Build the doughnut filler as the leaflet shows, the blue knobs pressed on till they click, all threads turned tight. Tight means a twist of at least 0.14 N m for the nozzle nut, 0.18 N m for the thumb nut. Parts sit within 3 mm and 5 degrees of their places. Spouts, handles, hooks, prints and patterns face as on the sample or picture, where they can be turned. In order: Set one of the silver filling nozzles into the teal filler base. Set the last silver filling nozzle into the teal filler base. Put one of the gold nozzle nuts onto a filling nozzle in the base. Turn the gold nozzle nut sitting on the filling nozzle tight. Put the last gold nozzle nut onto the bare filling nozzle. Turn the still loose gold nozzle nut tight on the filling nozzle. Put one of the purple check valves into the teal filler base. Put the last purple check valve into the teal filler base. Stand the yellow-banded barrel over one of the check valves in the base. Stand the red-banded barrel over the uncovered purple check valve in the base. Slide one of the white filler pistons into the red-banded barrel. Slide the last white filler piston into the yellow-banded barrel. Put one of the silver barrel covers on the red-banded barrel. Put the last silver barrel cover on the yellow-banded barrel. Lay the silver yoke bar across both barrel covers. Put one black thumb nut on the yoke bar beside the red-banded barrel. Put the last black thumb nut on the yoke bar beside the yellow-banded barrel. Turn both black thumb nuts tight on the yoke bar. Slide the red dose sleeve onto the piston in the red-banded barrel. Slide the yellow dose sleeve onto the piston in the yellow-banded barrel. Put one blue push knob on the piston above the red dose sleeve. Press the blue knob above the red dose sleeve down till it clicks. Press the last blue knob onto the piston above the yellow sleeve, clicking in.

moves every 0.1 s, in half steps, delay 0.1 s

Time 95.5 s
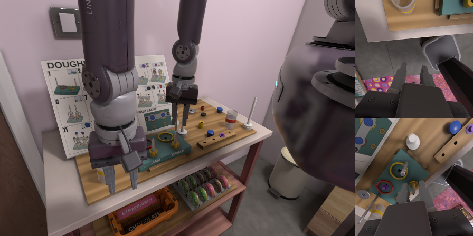C529 R510578382499600500600501500025e521452380 L478580317501600500595499530033e489454310

R577520509501464498500
R575520513501464498500
R573522517501464498500
R573522518500464500500
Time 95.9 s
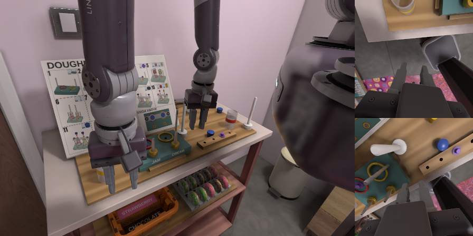C529 R526583385500600500596500526025e523456387 L478580317501600500595499530033e489454310

R571520522500466500500
R569520528500466500500
R566522533503464499500
R566522539503464499500
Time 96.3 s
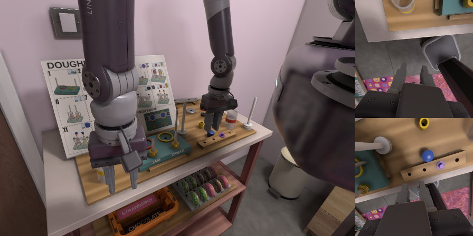C529 R540588392499600500586501550025e529462399 L478580318501600500595500530033e489454310

R562522544500464500500
R554520545500468500500
R544518543503472499500
R528512532503482499500
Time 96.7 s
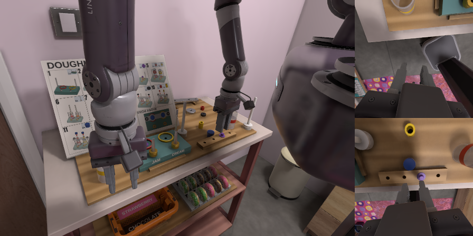C529 R550592400499600500574501567025e538467411 L478580318501600500595500530033e489454310

R511504514e520504509 Le499500502
hold
hold
R501498498
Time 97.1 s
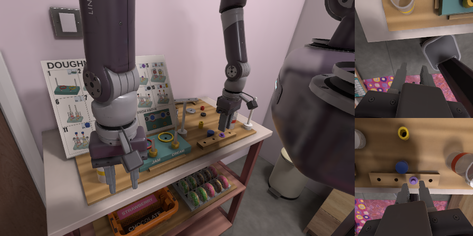C529 R552593403499600500570500571025e543468415 L478580318501600500595500530033e489454310

R501506498
R501518498
R500524500
R500526500
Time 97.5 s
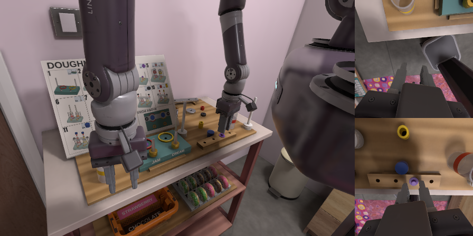C529 R552595403500600500570500571025e543470415 L478580318501600500595500530033e489454310

R501522498
R501512498
R500504500
hold
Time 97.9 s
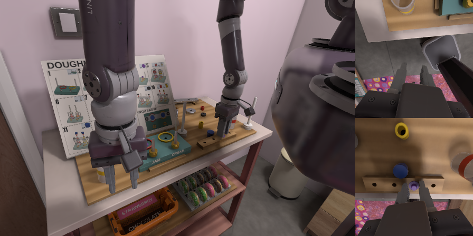C529 R552600403500600500570500571025e542475416 L478580318501600500595500530033e489454310

hold
R501498498500498500484
hold
hold
